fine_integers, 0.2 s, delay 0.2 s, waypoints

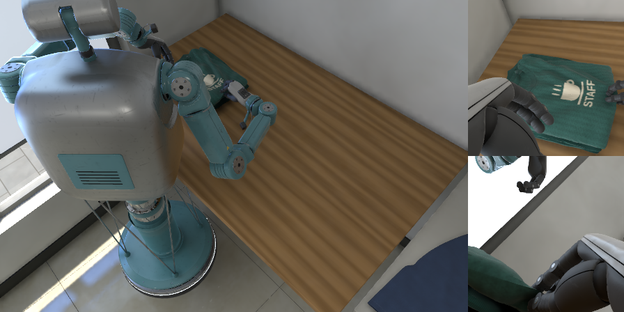R 364 -308 875, 58 59 -57, 40 40 82, 0, tips 15 36 126, 22 52 126, 3 51 126. L 320 -123 1042, -34 -38 -86, -94 7 34, 44, tips 15 -17 124, 22 -76 125, 4 -76 125. Base. Camera -694 -447 1888, 59 7 -80, 4 -100 -6
36447,-30824,87478,9479,23158,12188,0,1501,3640,12606,2182,5196,12618,265,5066,12559,32043,-12315,104172,18406,-18476,365,4427,1497,-1691,12431,2150,-7607,12527,409,-7630,12513,0,0,0

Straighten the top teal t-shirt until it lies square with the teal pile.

36419,-30860,86593,9637,23576,11620,0,1913,7590,10726,1820,2719,11384,479,3988,11930,32041,-12322,104170,18320,-18607,401,4410,1574,-1707,12432,2154,-7594,12526,414,-7555,12520,-21,-19,-1
